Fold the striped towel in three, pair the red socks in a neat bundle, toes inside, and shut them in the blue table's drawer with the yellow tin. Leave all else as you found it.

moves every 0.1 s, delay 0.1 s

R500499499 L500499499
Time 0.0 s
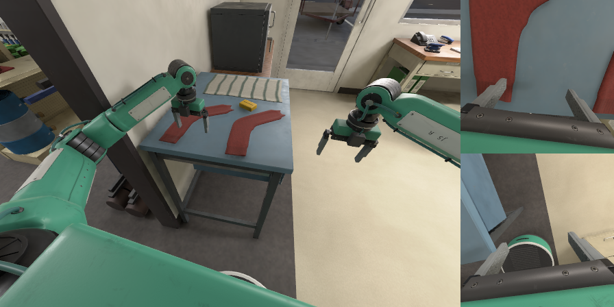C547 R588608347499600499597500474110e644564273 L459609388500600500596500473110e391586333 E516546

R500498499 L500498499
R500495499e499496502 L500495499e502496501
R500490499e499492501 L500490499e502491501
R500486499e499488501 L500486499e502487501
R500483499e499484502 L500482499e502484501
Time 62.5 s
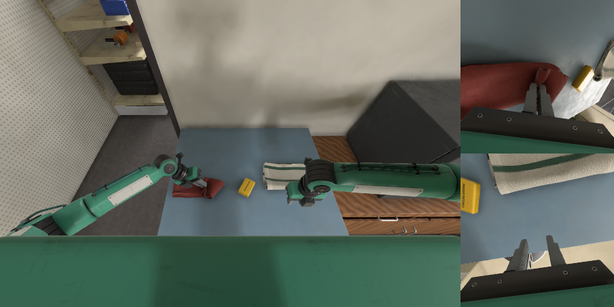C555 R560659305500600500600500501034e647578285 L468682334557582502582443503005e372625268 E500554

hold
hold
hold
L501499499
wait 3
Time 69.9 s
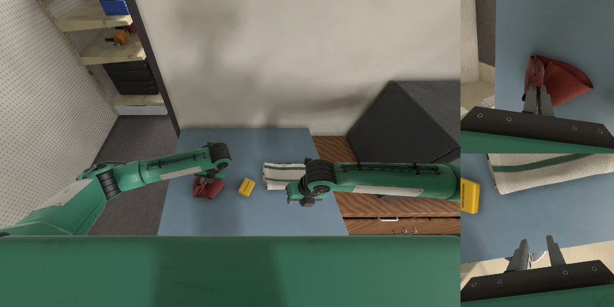C555 R560659305500600500600500501034e647578285 L469670333457590499590543503005e404617307 E500554

L524510499500500514500e552480526
L518513499500500510500e542491513
L511513499500500506500e529496506
L505510498500500503500e517497503
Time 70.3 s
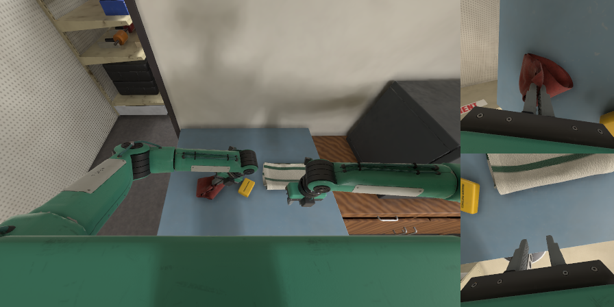C555 R560659305500600500600500501034e647578284 L480675333438578498578562503005e426608319 E500554

L502505499
L500501499
hold
hold
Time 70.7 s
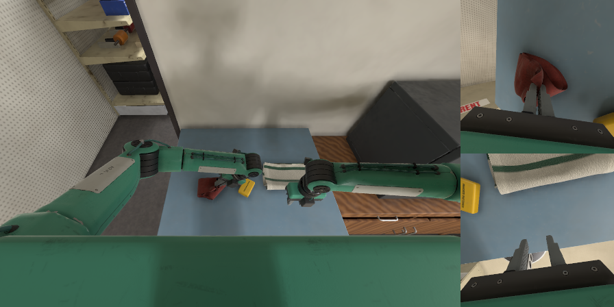C555 R560659305500600500600500501034e647578285 L482678333435576498576565503005e431608320 E500554

hold
hold
hold
L498500500
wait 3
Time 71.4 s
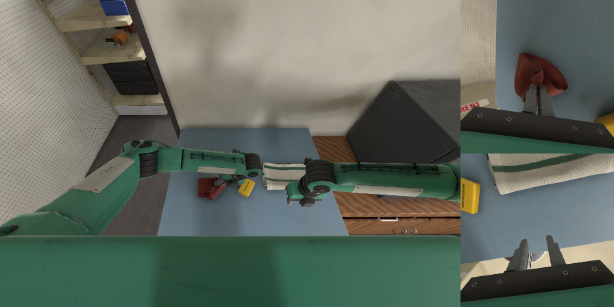C555 R560659305500600500600500501034e647578285 L482678334436576498576564503005e431608320 E500554

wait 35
L500498499500500500503e503496503
L500497499500500500515e504492505
L501495499e504491505
R498499499 L502493499500500500508e505490506
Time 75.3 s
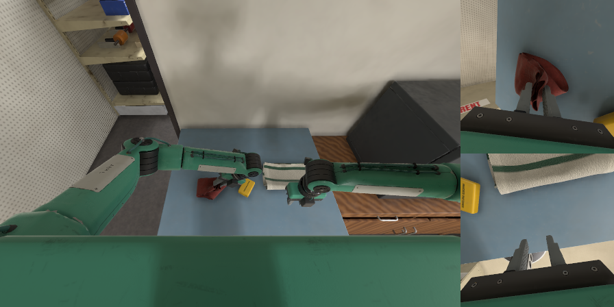C555 R560659305500600500600500501034e647578285 L482677334435576498576565503020e431606321 E500554

R493500502 L507490499e510486508
R485501508 L512487499500500500503e514481510
R472502517 L511485498499503498500e511478511
R459504524501501500509 L506484495498506496510e502475511
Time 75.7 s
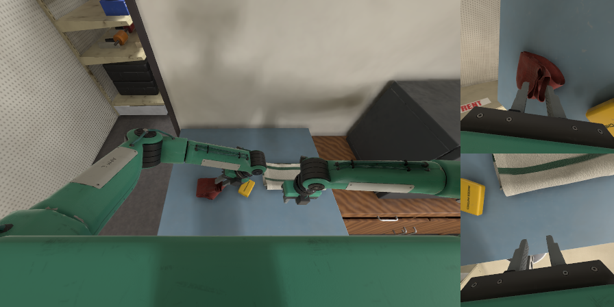C555 R555660308500600500600500501034e644579288 L486673334436576499576564502031e435600325 E500554

R453506528504504499500 L486486490496512492500e480464514
R452509530508509497522 L465489485493518488512e458454514
R453513531515518495500 L453490481492521486500e440460505
R456517531521525494521 L448490479491522485511e427471493
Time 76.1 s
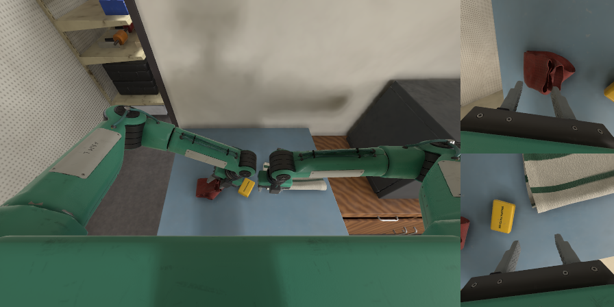C555 R535663320503600508600497491065e627588305 L478667328447585506583553481053e426584330 E500554

R462517528523526494500 L447491478491523485500e421477483
R469514523521523495503 L449491479491523485512e420477474
R480509515515516497500 L450491479491523485500e418476464
R491504507508508498500 L451491478491522485510e421475454
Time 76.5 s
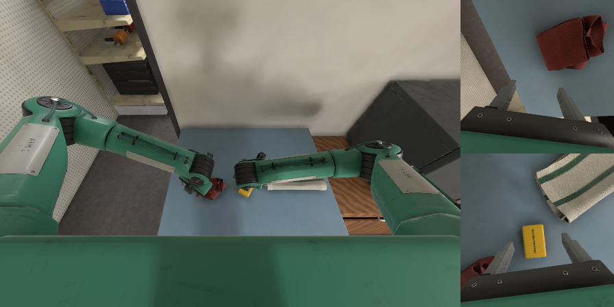C555 R520671332519592535589498455088e603602316 L457663319472596508579528446076e394573323 E500554

L451490478491522486500
R501500499501501500500 L455490479492521487505
L467493484494516490500e451489446
L479495489497511493500e469500458
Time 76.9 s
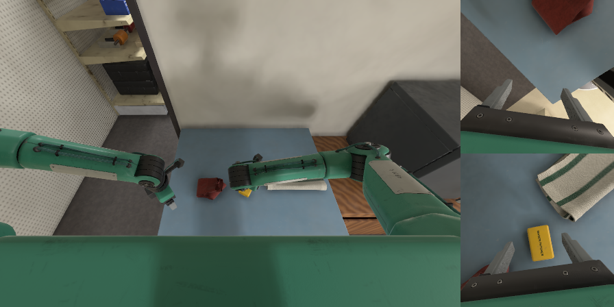C555 R519671334522590538587499451088e598604317 L436659310495600502561505421091e361562299 E500554

L490497495498505497500e485502478
hold
hold
hold
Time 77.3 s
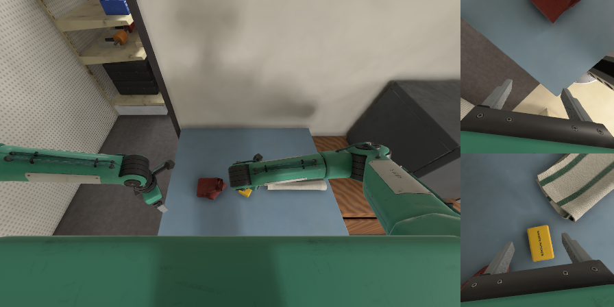C555 R519671334522590538587499451088e598604317 L432658308500600500555500417091e353562287 E500554

hold
hold
hold
R502499499 L501499498
L501499498500501500500
